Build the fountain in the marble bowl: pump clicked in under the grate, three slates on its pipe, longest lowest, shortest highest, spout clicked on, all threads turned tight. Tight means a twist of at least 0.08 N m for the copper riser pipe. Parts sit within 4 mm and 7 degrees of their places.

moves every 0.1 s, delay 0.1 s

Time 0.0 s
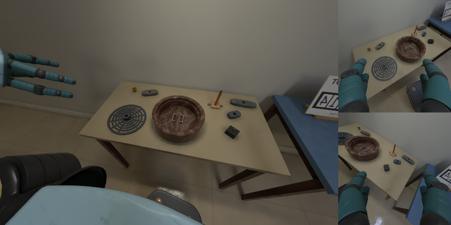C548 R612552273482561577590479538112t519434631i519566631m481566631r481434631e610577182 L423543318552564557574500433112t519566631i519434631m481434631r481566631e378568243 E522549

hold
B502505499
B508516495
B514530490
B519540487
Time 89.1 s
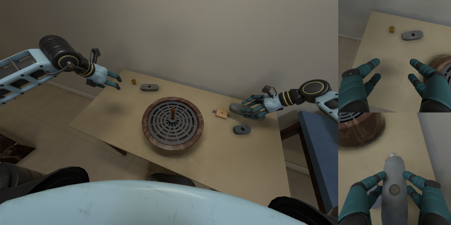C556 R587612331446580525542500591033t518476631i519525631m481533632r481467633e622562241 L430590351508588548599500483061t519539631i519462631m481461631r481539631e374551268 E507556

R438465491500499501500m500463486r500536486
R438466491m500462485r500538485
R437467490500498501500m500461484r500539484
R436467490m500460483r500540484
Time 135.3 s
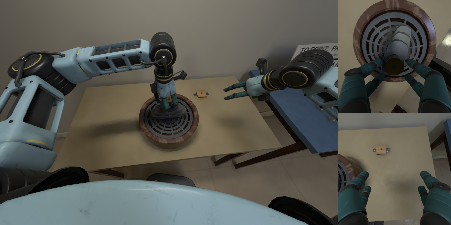C556 R575590334497587549600500506106t518439631i519561631m481561631r481439631e621559247 L493594324500600501549501413048t518532631i519468631m481469631r481531630e418548309 E507556

L499489499
L499483499
L498479499
L491478503501497498500
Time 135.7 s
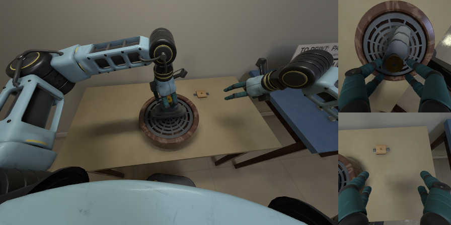C556 R575590334497587549600500506106t518439631i519561631m481561631r481439631e621559247 L493590324500600501549501413048t518532631i519468631m481468631r481531631e418546309 E507556

L482479508502493495500
L470484514504488493500e466495486
L462490519506484491500
L458495521508482491500
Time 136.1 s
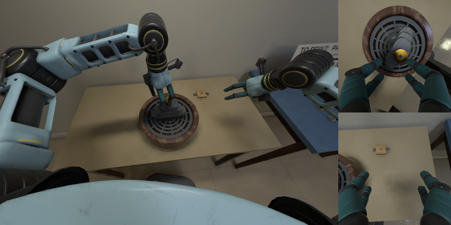C556 R575590334497587549600500506106t518439631i519561631m481561631r481439631e621559247 L485584328507600505559500419048t518532631i519468631m481468631r481531631e409544305 E507556

L456499522508481491500
L456501521509481491500
L456503522509481492500
L456505521510481492500
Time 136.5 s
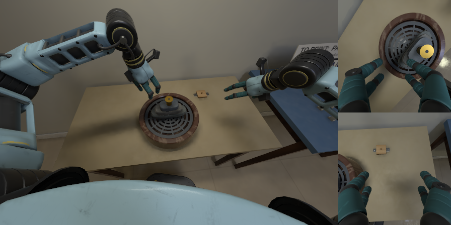C556 R575590334497587549600500506106t518439631i519561631m481561631r481439631e621559247 L473583335515598515574500432048t518532631i519468631m481468631r481531631e394546296 E507556

L456506522511481493500
L457507521511481493500
L457508521511481494500
L460509520511482495500
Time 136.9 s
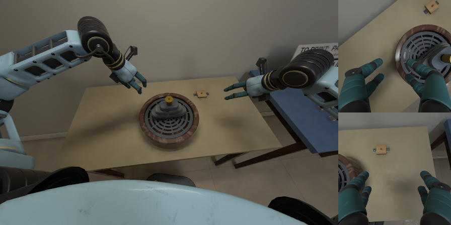C556 R575590334497587549600500506106t518439631i519561631m481561631r481439631e621559247 L459586343518593530587499450048t518532631i519468631m481468631r481531631e384549285 E507556

L463510518510484496500
L472509514508488497500
L480507509506491499500
L489505505
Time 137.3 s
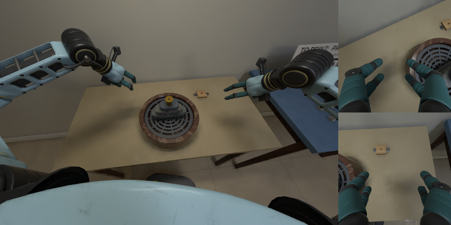C556 R575590334497587549600500506106t518439631i519561631m481561631r481439631e621559247 L447589350516588544594499467048t518532631i519468631m481468631r481531631e379551278 E507556

L494503502502497500500
hold
hold
L500500499
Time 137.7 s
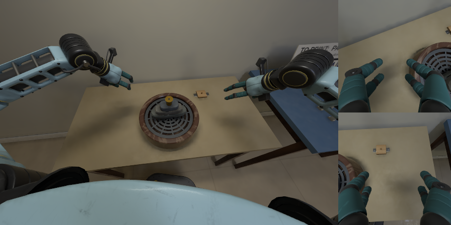C556 R575590334497587549600500506106t518439631i519561631m481561631r481439631e621559247 L445590351515588546595500470048t518532631i519468631m481468631r481531631e378551277 E507556

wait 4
L501499499
hold
hold
hold
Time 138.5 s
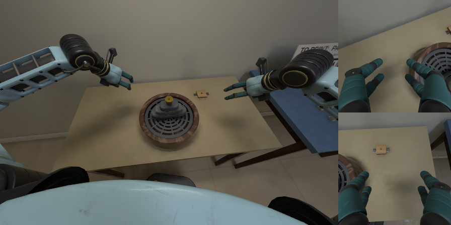C556 R575590334497587549600500506106t518439631i519561631m481561631r481439631e621559247 L445590351515588546595500470048t518532631i519468631m481468631r481531631e378551277 E507556

hold
hold
hold
hold
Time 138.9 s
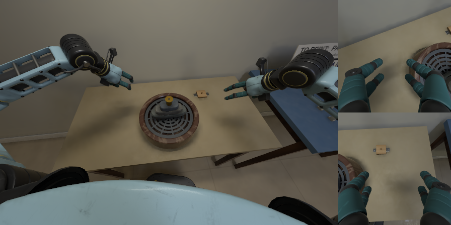C556 R575590334497587549600500506106t518439631i519561631m481561631r481439631e621559247 L445590351515588546595500470048t518532631i519468631m481468631r481531631e378551277 E507556

hold
hold
hold
hold
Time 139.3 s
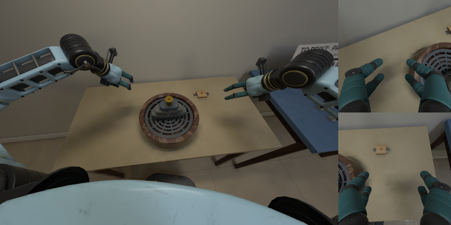C556 R575590334497587549600500506106t518439631i519561631m481561631r481439631e621559247 L445590351515588546595500470048t518532631i519468631m481468631r481531631e378551277 E507556

done
